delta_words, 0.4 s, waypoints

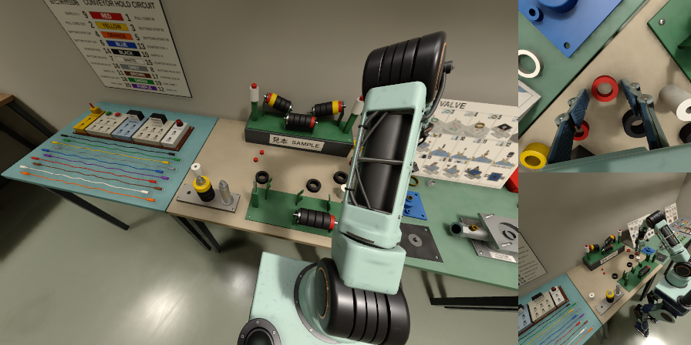R 462 623 420, 0 100 0, -67 0 -74, 62. Base. Camera 657, 0 80 59, 100 0 0

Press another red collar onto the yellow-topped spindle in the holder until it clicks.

R left 1 down 9 tipaway 0 B500500500
